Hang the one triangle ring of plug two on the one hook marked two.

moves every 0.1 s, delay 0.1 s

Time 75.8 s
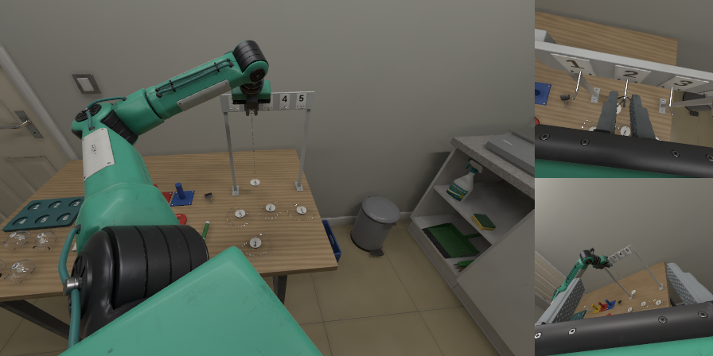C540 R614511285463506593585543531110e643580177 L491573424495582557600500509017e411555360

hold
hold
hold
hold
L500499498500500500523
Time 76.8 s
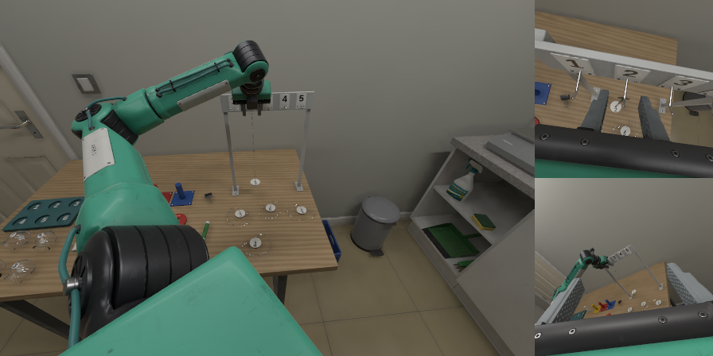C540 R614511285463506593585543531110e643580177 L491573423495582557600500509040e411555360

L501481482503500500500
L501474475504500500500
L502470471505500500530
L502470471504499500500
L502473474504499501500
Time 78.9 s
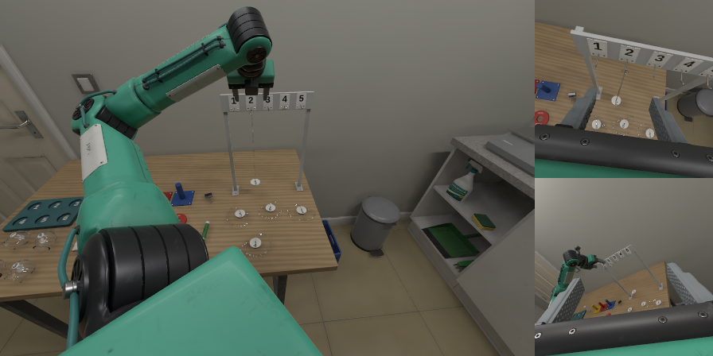C540 R614511285463506593585543531110e643580177 L493554405494575566600500509070e412552360

done
